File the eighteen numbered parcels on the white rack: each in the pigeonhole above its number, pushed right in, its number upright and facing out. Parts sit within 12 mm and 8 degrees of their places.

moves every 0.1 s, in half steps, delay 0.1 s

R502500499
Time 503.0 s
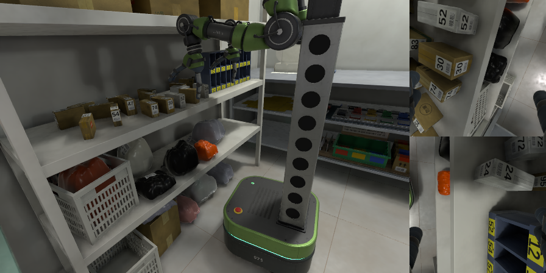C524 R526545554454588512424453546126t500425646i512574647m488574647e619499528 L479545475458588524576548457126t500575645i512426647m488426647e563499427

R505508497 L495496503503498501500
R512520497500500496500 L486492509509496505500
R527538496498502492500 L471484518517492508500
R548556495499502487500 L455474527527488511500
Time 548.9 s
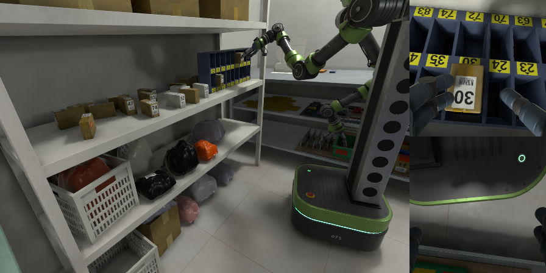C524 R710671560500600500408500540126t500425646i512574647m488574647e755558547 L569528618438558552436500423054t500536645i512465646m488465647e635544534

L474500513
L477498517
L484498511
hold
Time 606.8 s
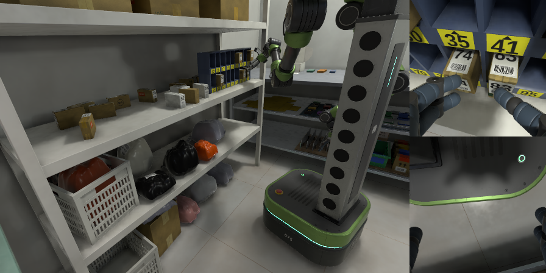C524 R693671531500600500440500580126t500425646i512574647m488574647e726558497 L582552644429565527547515587037t500527645i512473646m488473646e605553538

hold
hold
L505498490t500510501i500493500m500493500
L513498478502500499500t500511501
L517498462502502499500t500512501
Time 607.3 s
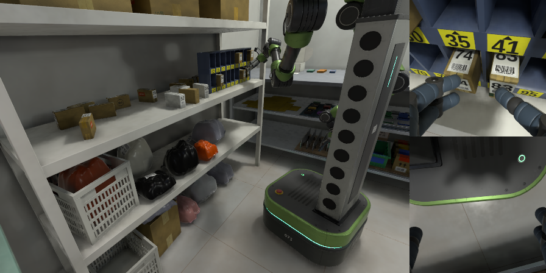C524 R693670531500600500440500580126t500425646i512574647m488574647e726558497 L582551644429565527547515587039t500529645i512472646m488472646e605553538

L511496446500506497500t500503500
L489492423500512494500t500499499
L463490402501516492500t500497499
L433488383502518490500
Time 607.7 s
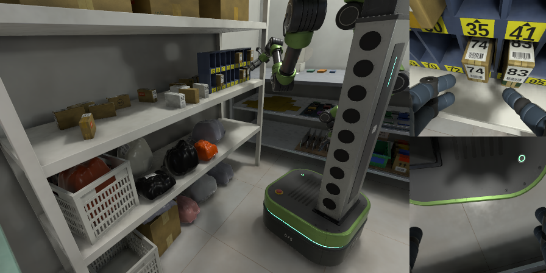C524 R693671531500600500440500580126t500425646i512574647m488574647e726558497 L583551634432567530551514585054t500537645i512467646m488466646e605558532

L413488375503518492500
L402486371503518492500
L396486373502518493500
L394486375503518495500
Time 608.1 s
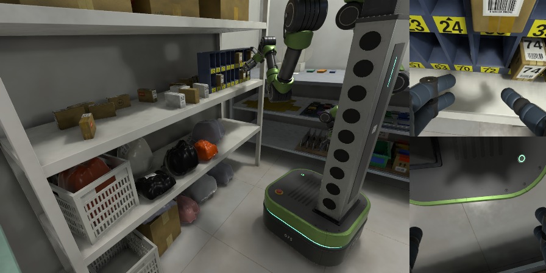C524 R693670531500600500440500580126t500425646i512574647m488574647e726558497 L572549617438569538560509580053t500536645i512466646m488466646e597567518

L391488377503516495500
L390488379505514496500
L389490381503514497500
L395492387504512499500
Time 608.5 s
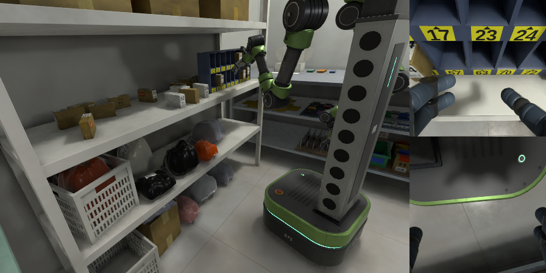C524 R693670531500600500440500580126t500425646i512574647m488574647e726558497 L552547594446570546569505573052t500536645i512466646m488466646e589573505

L400494393504510499500
L401496398506510500500
L397498396507508502500
L394500393508506506500
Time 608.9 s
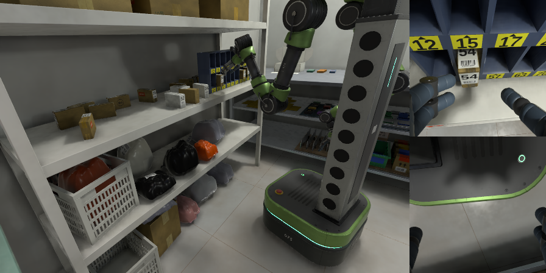C524 R693670531500600500440500580126t500425646i512574647m488574647e726558497 L535546576450569552574502568052t500536645i512466646m488466646e583575495

L396500389509504508500
L399498384512500511500
L402496378515498514500
L406496373514494517500
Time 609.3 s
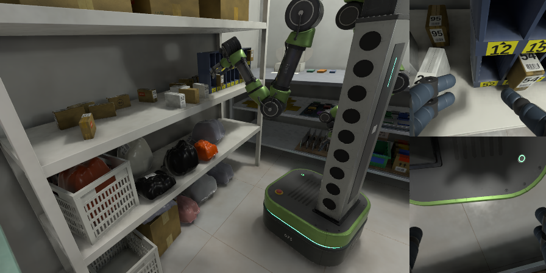C524 R693670531500600500440500580126t500425646i512574647m488574647e726558497 L519546560449564557575502566052t500536645i512466646m488466646e580576486

L407498371516492518500
L409498370517490520500
L410502369518488521500
L410504369518488521500
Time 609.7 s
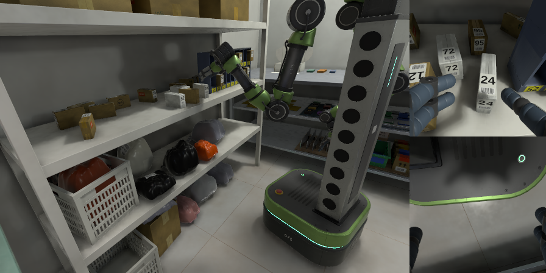C524 R693670531500600500440500580126t500425646i512574647m488574647e726558497 L501545536440551562572502569052t500536645i512466646m488466646e581577478

L410508369518488521500
L410514374521486521500
L411520384521486521500
L419528406520486520500
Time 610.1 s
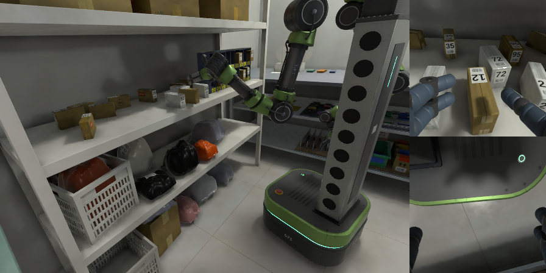C524 R693670531500600500440500580126t500425646i512574647m488574647e726558497 L485547514431536562567502574052t500536645i512466646m488466646e581577473

L431532430517490517500
L448530455513492512500
L465526475509494508500
L481516487
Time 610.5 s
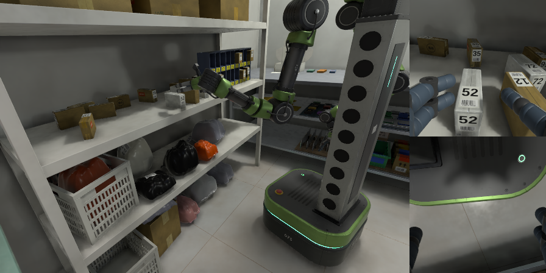C524 R693670531500600500440500580126t500425646i512574647m488574647e726558497 L474551502424523562563501577052t500536645i512466646m488466646e580577470

hold
hold
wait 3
L503498503
L504498505
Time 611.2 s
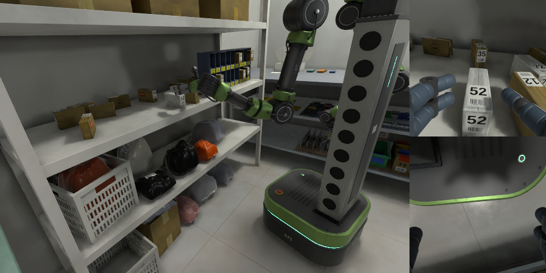C524 R693670531500600500440500580126t500425646i512574647m488574647e726558497 L472553501423521561562500578052t500536645i512466646m488466646e580577470

hold
hold
hold
L498514504
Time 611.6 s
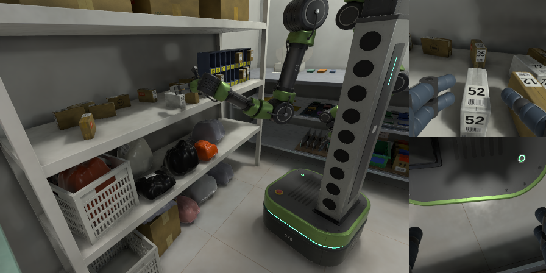C524 R693670531500600500440500580126t500425646i512574647m488574647e726558497 L472553502423521561562500578052t500536645i512466646m488466646e581577470

L494528508
L491544511501498502500
L489548509
L489548509
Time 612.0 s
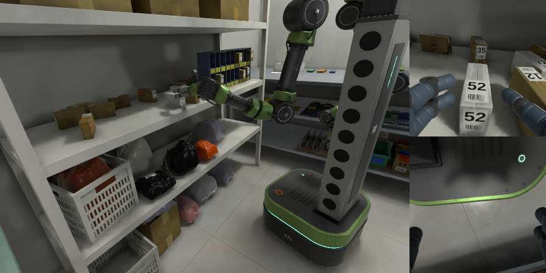C524 R693670531500600500440500580126t500425646i512574647m488574647e726558497 L471558503423521560562500579052t500536645i512466646m488466646e582577471

L491540508
L495526507
hold
hold
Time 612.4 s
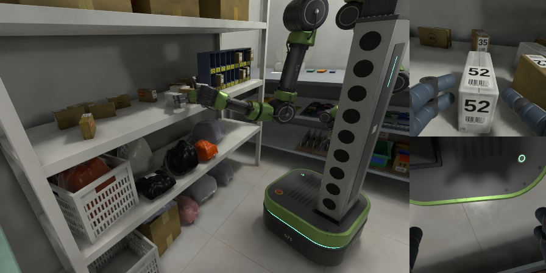C524 R693670531500600500440500580126t500425646i512574647m488574647e726558497 L470564504423520560562500579052t500536645i512466646m488466646e583577471

hold
hold
hold
L502498499
L500498497
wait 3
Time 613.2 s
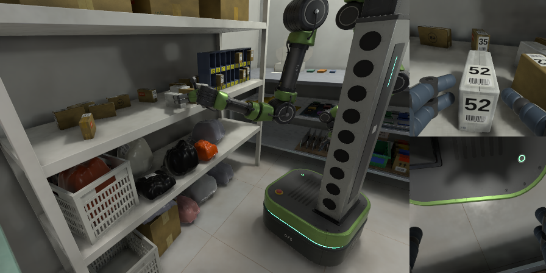C524 R693670531500600500440500580126t500425646i512574647m488574647e726558497 L470564504423520560561500579052t500536645i512466646m488466646e583577471

Lt500496500i500504500m500504500
Li500505500
Lt500495500m500504500
Lt500496500i500505500m500504500
Lt500496500i500505500m500504500
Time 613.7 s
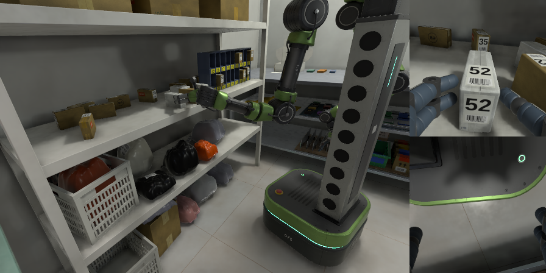C524 R693670531500600500440500580126t500425646i512574647m488574647e726558497 L469564504423520560561500579046t500532645i512470646m488469646e583577471

Lt500496500m500504500
Lt500496500i500504500m500504500
Lt500501500i500500501m500504500
Lm500504500
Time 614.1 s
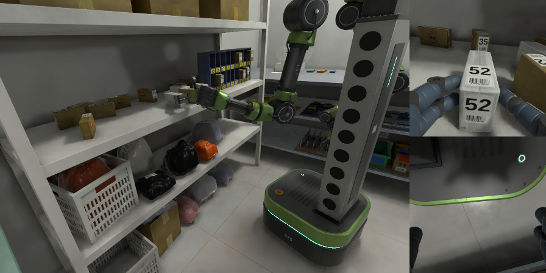C524 R693670531500600500440500580126t500425646i512574647m488574647e726558497 L469564504423520560561500579038t500529645i512474647m488474646e583577471

Lt500497499i500502499m500501500
Lt500492498i500506498m500502499
Lt500487497i500508497m500505498
Li500507498
Lt500491498i500508498m500507499
hold
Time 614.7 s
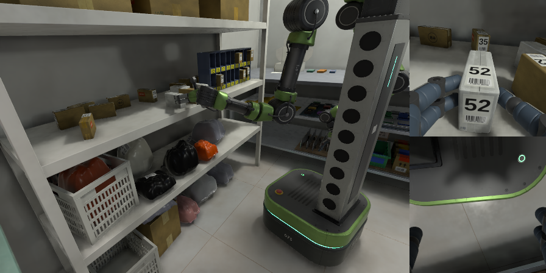C524 R693670531500600500440500580126t500425646i512574647m488574647e726558497 L469564504423520560561500579035t500526645i512474646m488474646e583577471

hold
L503482500m500507498
L504460499
L513432494
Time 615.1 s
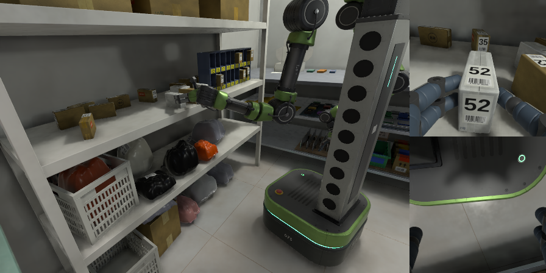C524 R693670531500600500440500580126t500425646i512574647m488574647e726558497 L470564504423520560561500579035t500526645i512474646m488474646e583577471

L523410490501498502500
L543392497503494503500
L557384511502490506500
L568392526504490507500
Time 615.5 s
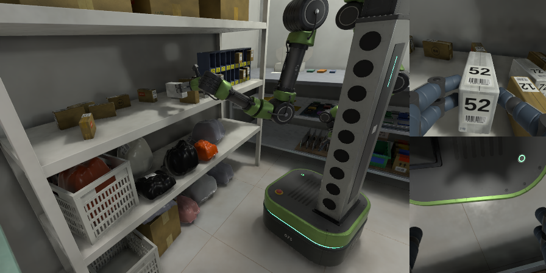C524 R693670531500600500440500580126t500425646i512574647m488574647e726558497 L474548503421520559560500580035t500527645i512474646m488474646e582577471

L565408536504494507500
L554432535504496507500
L540456528
L524478519503500503500
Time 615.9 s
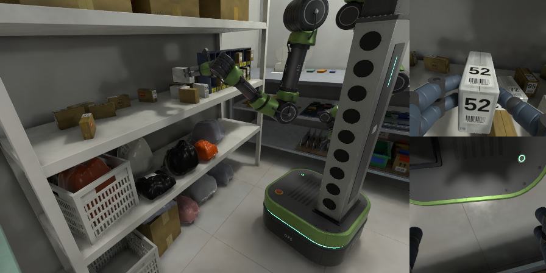C524 R693670531500600500440500580126t500425646i512574647m488574647e726558497 L484533508418516555556501583035t500527645i512474646m488474646e586578472

L512490508
hold
hold
hold
B500499500
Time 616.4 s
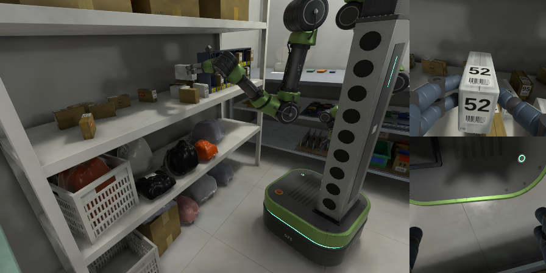C524 R693670531500600500440500580126t500425646i512574647m488574647e726558497 L486532510418515556557501583035t500527645i512474646m488474646e588578473

B498492500
B493479499
B488463498
B485451497
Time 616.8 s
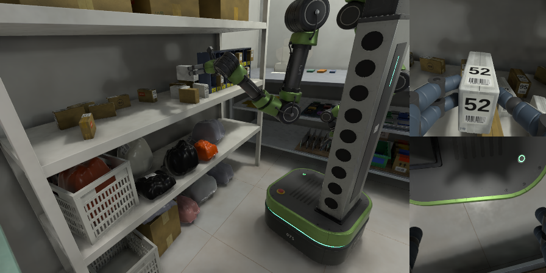C524 R695670532501600500440500580126t500425646i512574647m488574647e729558498 L488533511418515556557500582035t500527645i512474646m488474646e591578474

B483444497
L504496502 B482443497
B483447497
B486456497
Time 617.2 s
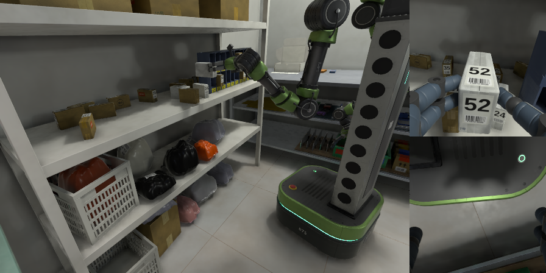C524 R718671539500600500440500580126t500425646i512574647m488574647e750558505 L511531520419514557557501582035t500527645i512474646m488474646e612578482

B490469498
B495484499
hold
hold
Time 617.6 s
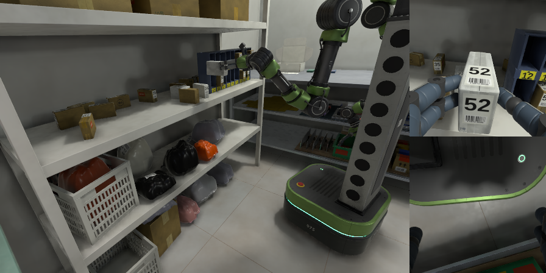C524 R732671544499600500441500581126t500425646i512574647m488574647e764558510 L526531526419514557558501582035t500527645i512474646m488474646e626578487

hold
hold
hold
hold
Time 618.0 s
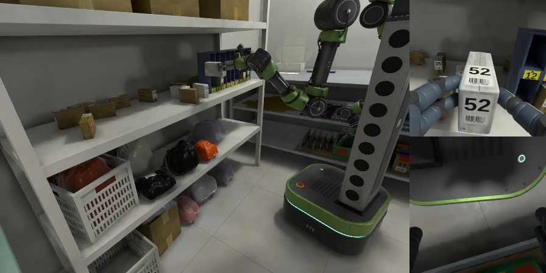C524 R731670544500600500441500581126t500425646i512574647m488574647e764558509 L524532526419515557558501582035t500527645i512474646m488474646e625578487

hold
hold
L511508509499500499500
L524520524497502497500
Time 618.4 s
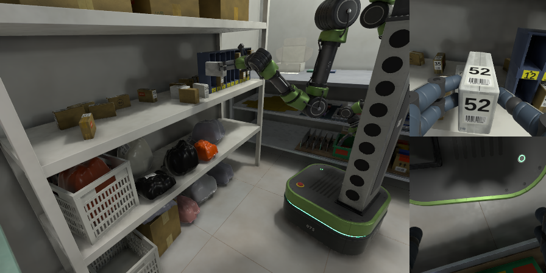C524 R731670544500600500441500581126t500425646i512574647m488574647e764558510 L524532526419515557558501582035t500527645i512474646m488474646e626578487

L543538548496502493500
L556554568496504493500
L560570591496506493500
L558580607497506494500
